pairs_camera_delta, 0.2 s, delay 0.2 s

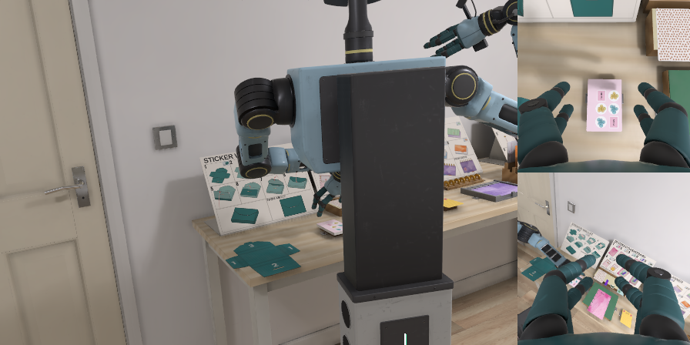R 485 -342 1186, -61 21 76, 59 -52 62, 26, tips 19 -18 131, 19 24 132, -19 24 132, -19 -24 132. L 245 115 1463, -14 75 64, 91 -17 39, 92, tips 19 54 131, 19 -54 131, -19 -54 131, -19 54 131. Base. Camera 1350, -8 -97 -22

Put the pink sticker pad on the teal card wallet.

R: position x=-1 y=+0 z=-2 rotation rx=+0.1 ry=+0.0 rz=-0.1 grip=-17 thumb thumb_x=+0 thumb_y=+8 thumb_z=+0 index index_x=+0 index_y=-9 index_z=+0 middle middle_x=+0 middle_y=-9 middle_z=+0 ring ring_x=+0 ring_y=+9 ring_z=+0 | L: position x=-1 y=+0 z=-1 grip=-1 thumb thumb_x=+0 thumb_y=+0 thumb_z=+0 index index_x=+0 index_y=+0 index_z=+0 middle middle_x=+0 middle_y=+0 middle_z=+0 ring ring_x=+0 ring_y=+0 ring_z=+0
